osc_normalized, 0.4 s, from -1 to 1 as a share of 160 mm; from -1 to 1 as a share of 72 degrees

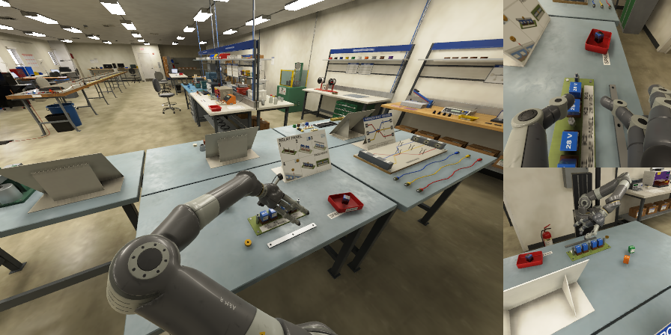R 585 -114 126, 20 -75 -63, -96 -28 2, 46, tips 0 -35 175, 30 110 168, 0 34 178, -30 111 167. Base. Camera 27 143 696, 83 -13 -54, -15 -99 0

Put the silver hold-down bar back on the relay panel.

[-0.070, -0.008, 0.030, 0.000, 0.000, 0.000, 0.37, 0.000, 0.000, 0.000, 0.000, 0.046, -0.042, 0.000, 0.000, 0.000, 0.000, 0.056, -0.043, 0.000, 0.000, 0.000]
